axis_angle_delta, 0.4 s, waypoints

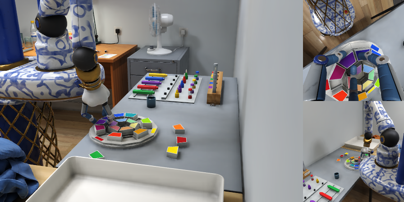R 296 -127 824, 0 37 -93, 85 48 19, 35, tips 0 -28 147, 18 11 144, -24 14 146. Base. Camera 716 -1038 1253, -24 91 -35, 97 25 -1

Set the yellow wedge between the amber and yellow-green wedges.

position: 3.3 -1.2 2.7; rotation: 0.53 0.68 0.51 0.1; gripper: 4.8; thumb: 0.0 -0.5 0.0; index: 0.8 0.5 0.2; middle: -0.5 0.3 0.1
base: 0.0 0.0 0.0
